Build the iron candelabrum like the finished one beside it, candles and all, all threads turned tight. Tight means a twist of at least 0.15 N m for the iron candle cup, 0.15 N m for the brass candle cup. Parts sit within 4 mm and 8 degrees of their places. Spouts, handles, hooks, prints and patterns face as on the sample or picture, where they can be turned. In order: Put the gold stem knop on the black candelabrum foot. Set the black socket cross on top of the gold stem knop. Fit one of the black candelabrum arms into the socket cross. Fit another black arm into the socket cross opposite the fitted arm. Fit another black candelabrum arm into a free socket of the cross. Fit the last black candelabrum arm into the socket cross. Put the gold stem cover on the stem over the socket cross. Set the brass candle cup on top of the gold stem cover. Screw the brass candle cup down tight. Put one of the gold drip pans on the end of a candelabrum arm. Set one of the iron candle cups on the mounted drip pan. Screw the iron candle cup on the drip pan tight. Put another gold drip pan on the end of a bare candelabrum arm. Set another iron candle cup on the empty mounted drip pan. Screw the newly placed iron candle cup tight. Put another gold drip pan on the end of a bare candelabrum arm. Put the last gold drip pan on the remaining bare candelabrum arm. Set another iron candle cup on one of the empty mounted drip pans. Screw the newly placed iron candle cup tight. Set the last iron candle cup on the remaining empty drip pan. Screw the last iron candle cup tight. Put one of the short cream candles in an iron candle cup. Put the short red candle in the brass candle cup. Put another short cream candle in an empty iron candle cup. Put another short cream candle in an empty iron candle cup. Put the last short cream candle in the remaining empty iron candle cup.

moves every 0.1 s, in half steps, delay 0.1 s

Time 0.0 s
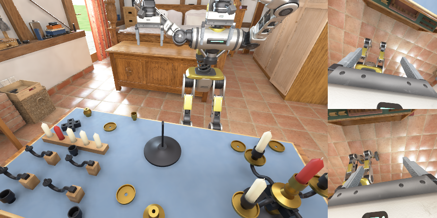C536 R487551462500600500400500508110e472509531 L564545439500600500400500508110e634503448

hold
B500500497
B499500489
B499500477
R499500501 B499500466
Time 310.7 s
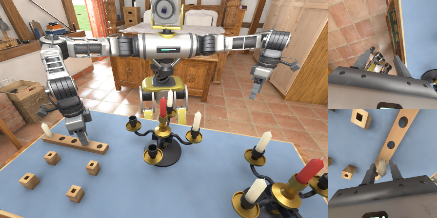C536 R431610349500600500457500590038e395543410 L602585392500600500433500426067e636542454

hold
hold
R500498500500502500462
hold
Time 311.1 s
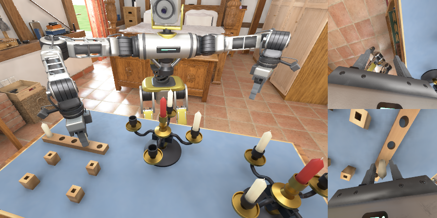C536 R431611349500600500457500590038e395544410 L602585392500600500433500426067e636542454

hold
hold
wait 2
R500482500
R501460499
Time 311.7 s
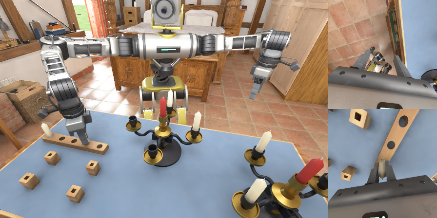C536 R431610349500600500458500591018e395544410 L602585392500600500433500426067e636542454

R506436500
R514418500
R534414502e514466491
R552420503e522464482
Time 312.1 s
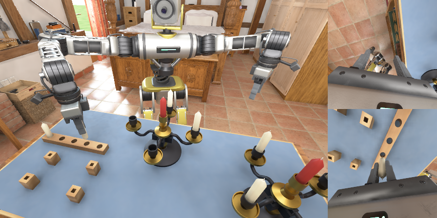C536 R434595349500600500458500591018e395540410 L602585392500600500433500426067e636542454

R569430502e532466472
R581442502e537466469
R588452503e544466468
R592460504e548470466
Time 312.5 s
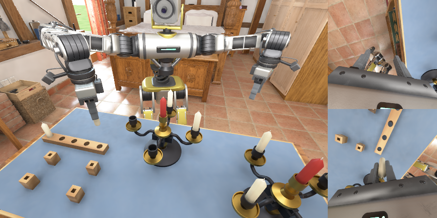C536 R450580350499600500458500591018e402532405 L602585392500600500433500426067e636542454

R595464504e553472464
R592466504e556472467
R582476503e553476473
R567488502
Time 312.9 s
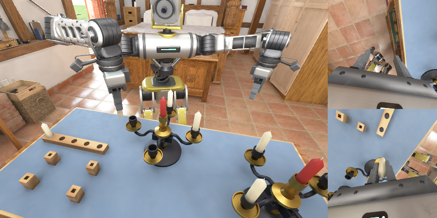C536 R470572352499600500458500591018e414525398 L602585392500600500433500426067e636542454

R541500503
R518510501
R506510500
hold
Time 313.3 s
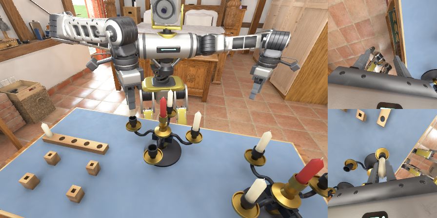C536 R478573352500600500458500591018e420524395 L602585392500600500433500426067e636542454

R500500500
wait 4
R499500499
R496500499500498500500
R496504499
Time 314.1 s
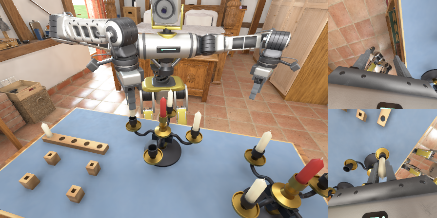C536 R478573352500600500458500591018e420524395 L602585392500600500433500426067e636542454

R500508500
R500514500
R500518500
R500522500
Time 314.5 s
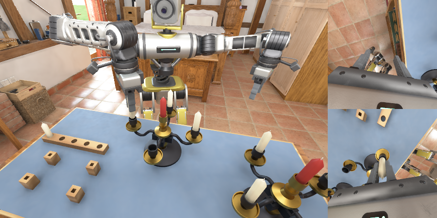C536 R478575352500600500457500590018e420525394 L602585392500600500433500426067e636542454

R500524500
R500526500
R500530500
R500530500
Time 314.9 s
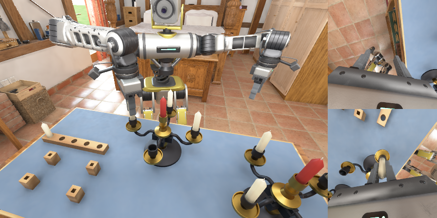C536 R478579352500600500457500590018e419527394 L602584392500600500433500426067e636542454

R500526500
R500518500
hold
R501506499
R501500499
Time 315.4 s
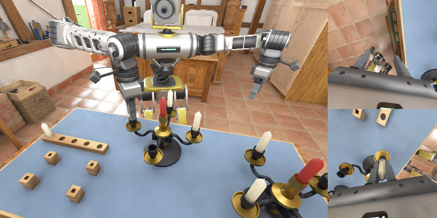C536 R478581352500600500457500590018e419528394 L602585392500600500433500426067e636542454

R500498500
hold
hold
R500500500500500500513
hold
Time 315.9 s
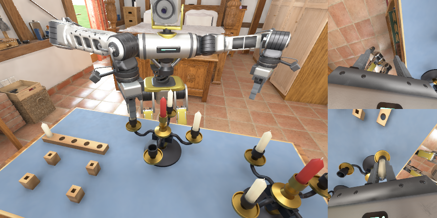C536 R478581352500600500457500590018e419528394 L602585392500600500433500426067e636542454

hold
hold
hold
hold
R500488500
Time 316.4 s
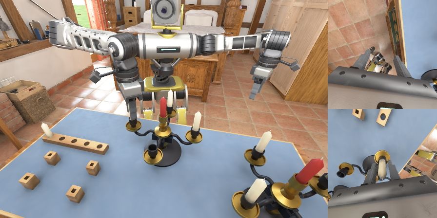C536 R478581352500600500457500590031e419528394 L602585392500600500433500426067e636542454

R499468499
R496442499
R489418498e505468513
R471410492501502496500e498468517
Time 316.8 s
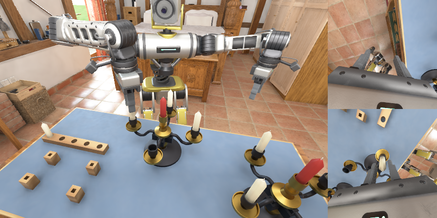C536 R477572352500600500457500590031e420525394 L602585392500600500433500426067e636542454

R450416489504504493500e486476520
R427442484505506489500e472494521
R412478480505506486500e458516521
R402508479507506484500e453528521
